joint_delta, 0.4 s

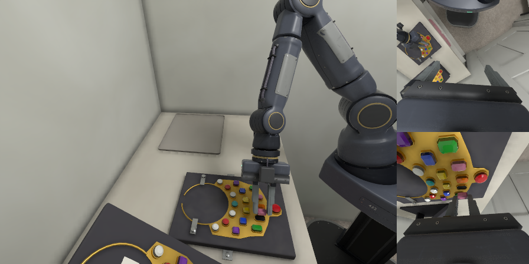R joints 59 25 39 125 -6 13 -66, 420 -259 65, 43 37 -82, -66 75 0, 23. L joints -42 24 5 55 -17 115 42, 376 31 466, 0 0 -100, 0 100 0, 110. Torso joints 506. Base. Camera 722 -117 518, -50 -65 -57, -77 64 -5

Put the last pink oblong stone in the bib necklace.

R485533471498482471497477 B500500500
